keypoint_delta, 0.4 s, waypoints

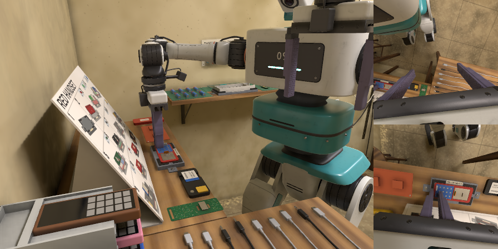R -98 330 762, 0 100 0, 27 0 -96, 14. L 259 139 520, 0 100 0, 62 0 -78, 128. Base. Camera 358, -1 34 94, 100 4 0

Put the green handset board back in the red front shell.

R510484474494501523507501476 L500500500 B500500500
